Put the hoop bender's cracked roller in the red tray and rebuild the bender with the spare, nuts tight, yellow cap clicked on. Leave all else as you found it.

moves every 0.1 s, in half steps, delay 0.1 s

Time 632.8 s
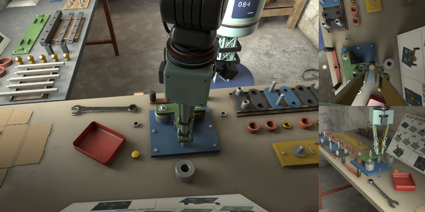C549 R513618332500600500485500401018e548457415

R500498500500418500500
R500498500500418500500
R500498500500418500500
R500498500500420500500
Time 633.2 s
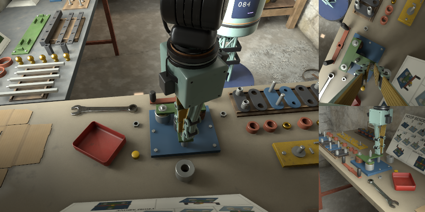C549 R513618332500600500545500411018e548457415

R500498500500420500510
R500498500500438500500
R500498500500468500500
hold
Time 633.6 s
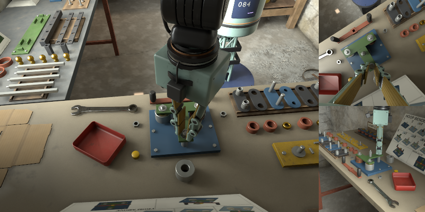C549 R513617332500600500583500444027e548457415

hold
hold
hold
R500502500500534500500
R500502500500568500500
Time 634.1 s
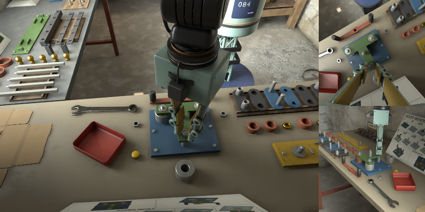C549 R513617332500600500582500443028e548457415

R500500500500582500500
R500498500500582500500
R500500500500582500500
R500500500500582500500
